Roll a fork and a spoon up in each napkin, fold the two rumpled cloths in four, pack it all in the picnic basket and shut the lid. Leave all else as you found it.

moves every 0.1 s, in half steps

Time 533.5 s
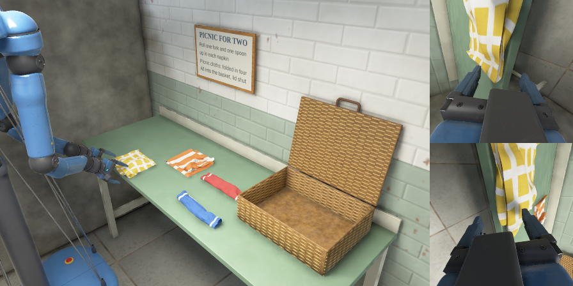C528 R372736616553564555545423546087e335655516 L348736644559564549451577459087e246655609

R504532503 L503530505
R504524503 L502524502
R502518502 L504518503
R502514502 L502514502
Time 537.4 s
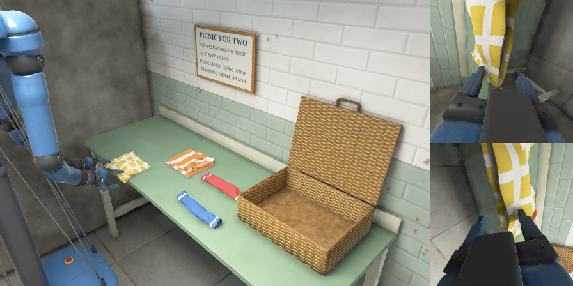C528 R369741613562547563532412534073e337656521 L344741640568546557464589471073e250656612

R504488503500500498495 L503488505
R504488503 L504488503500500502495
R503488505500500502495 L504488503
R501488504 L504486503498500502495
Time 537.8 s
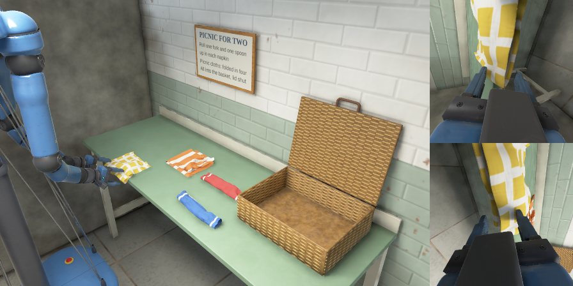C528 R369738614562547563533412534063e337656519 L345738641568546557464589471058e248655612

R502488502498500502495 L502488502
R502490502498500502500 L504490503498500502495
R504490503498500502495 L504490503497500504500
R504492503498500502500 L502492502497500504495
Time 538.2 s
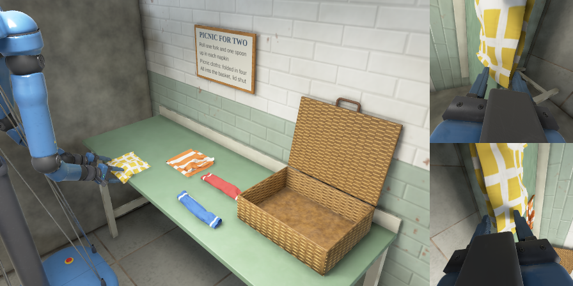C528 R370736614561549562534413535053e337655517 L346736641567549556462587469048e246655611

R502492502497500504495 L502494502
R502494502 L502494502498500502495
R502494502498500500495 L502494500
L502496500500500500495
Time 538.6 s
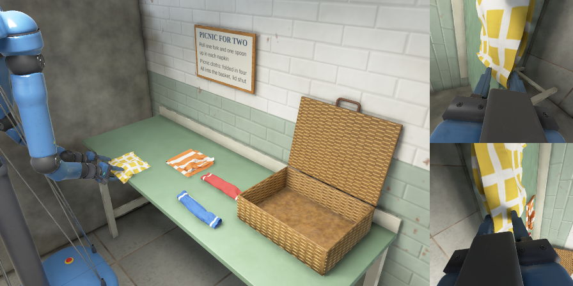C528 R370735615560550562535414537043e337655516 L346735641566551555461586468043e245655611

R500498500500500500495
L500498500500500500495
R500498500500500500495 L500498500
L500498500500500500495
